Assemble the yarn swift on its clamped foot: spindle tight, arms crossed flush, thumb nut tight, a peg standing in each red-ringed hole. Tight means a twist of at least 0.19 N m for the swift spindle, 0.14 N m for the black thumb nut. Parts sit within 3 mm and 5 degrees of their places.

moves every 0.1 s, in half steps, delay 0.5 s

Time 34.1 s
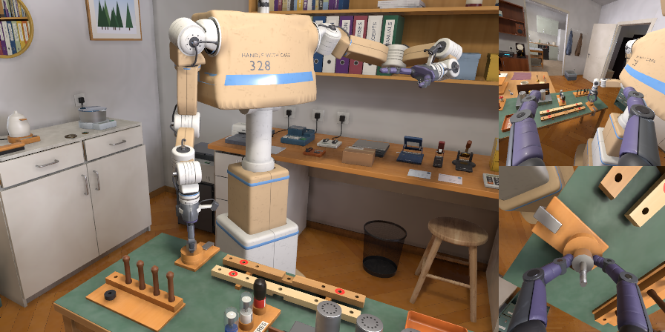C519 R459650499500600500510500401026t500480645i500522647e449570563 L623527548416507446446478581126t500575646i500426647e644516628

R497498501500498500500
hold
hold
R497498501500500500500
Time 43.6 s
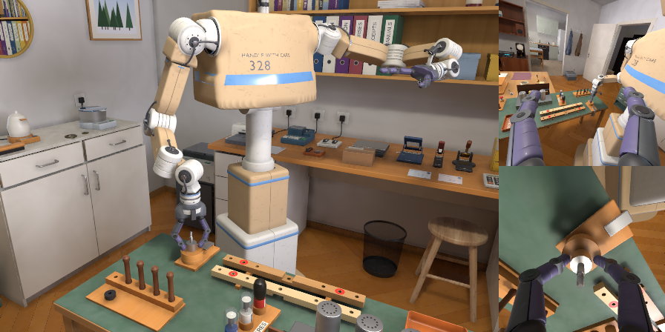C519 R460650499499600499584501555036t500474646i500526647e425566544 L623527548416507446446478581126t500575646i500426647e644516627

R499498502500384500500
R499498502500382500500
R498498499500380500500
R498498499502382501500e496480462
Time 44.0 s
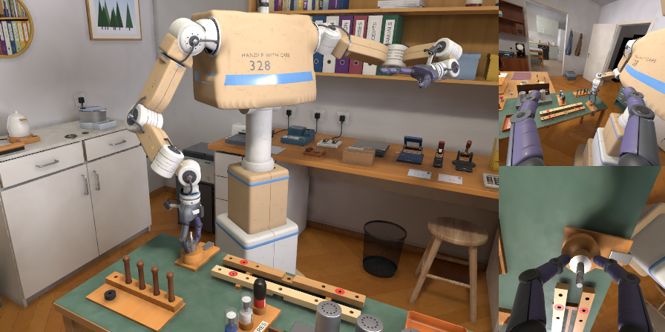C519 R460650499499600500510501599036t500474646i500526647e417560531 L623527548416507446446478581126t500575646i500426647e644516627

R497496501502382501500
R497498501503392499500
R497498501501432498500
R499498502500474500500
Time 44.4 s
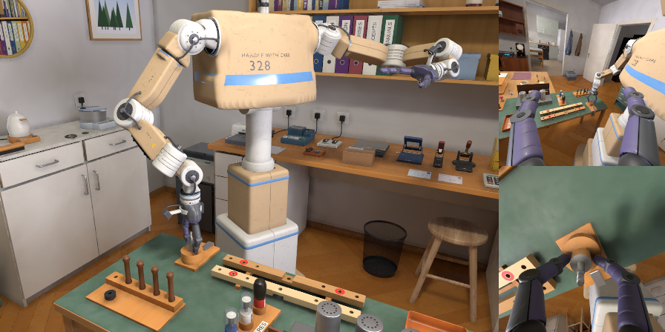C519 R460651499499600499430500572036t500474646i500526647e415554522 L623527548416507446446478581126t500575646i500426647e644516628

hold
R499498502
Rt500505500i500494500
hold
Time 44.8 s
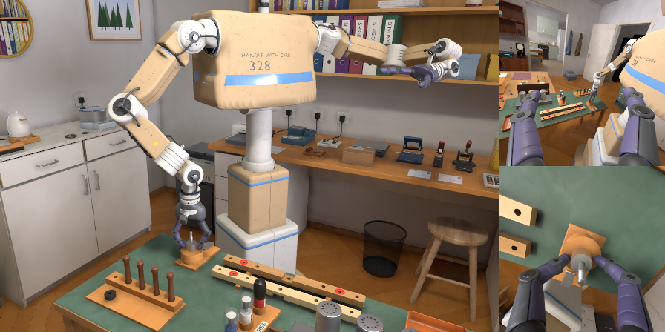C519 R460650499500600500400500505036t500474646i500526647e414551516 L623527548416507446446478581126t500575646i500426647e644516628

R497498501500504500500t500505500i500494500
R497498501500506500500t500501499i500498499
R497498501500508500500t500506498i500491497
R497498501500522500500t500511496i500484494
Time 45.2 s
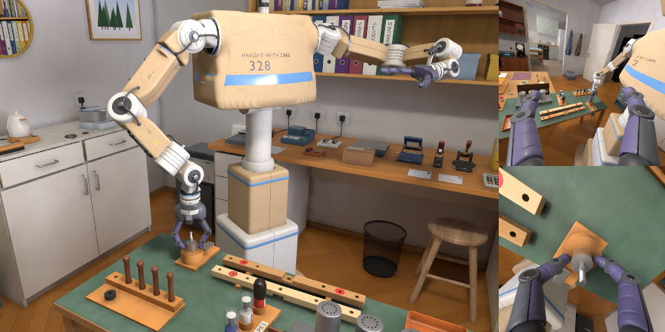C519 R460650499499600500400499493034t500474646i500525647e414551515 L623527548416507446446478581126t500575646i500426647e644516628

R500498500498540499500t500514495i500480492
R500498500498570499500i500481493e501514524
R497498501501596498500t500514496
R497498501501612498500i500481493
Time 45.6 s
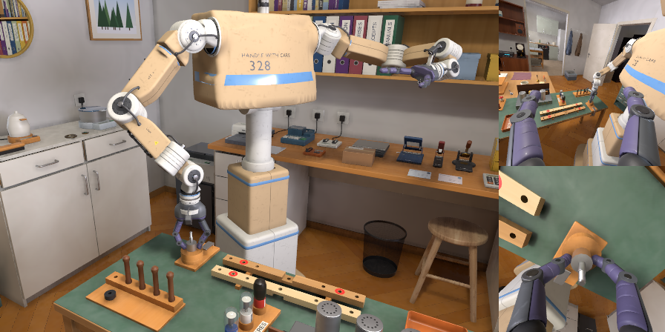C519 R460650499499600500400499496029t500476646i500522647e414551515 L623527548416507446446478581126t500575646i500426647e644516628

R497498501500614500500e507524540
R497498501499612502500
R497498501500612500500
R497498501498614499500e516524545
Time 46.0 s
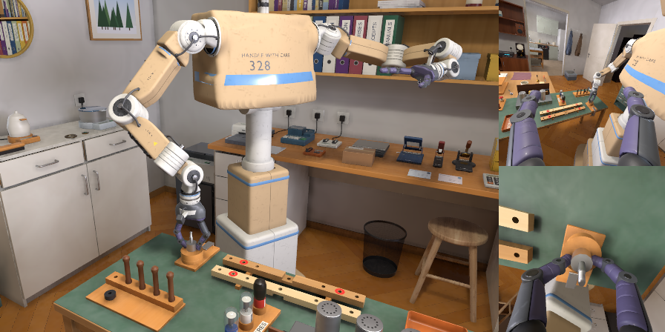C519 R460650499500600500406500535026t500478646i500520646e414552518 L623527548416507446446478581126t500575646i500426647e644516628

R497498503500614500500
R497498503500612500500
R497498503500610500500e533526552
R497498503500610500500
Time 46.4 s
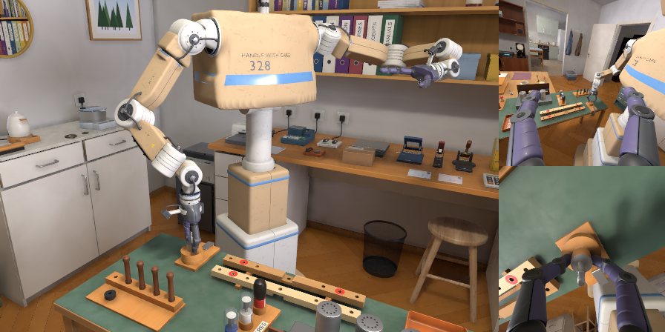C519 R460650499500600500473500596025t500478646i500520646e416558528 L623527548416507446446478581126t500575646i500426647e644516628

R497498503500614500500
R497498503500612500500e550522553
R498498506500612500500
R498498506499612502500
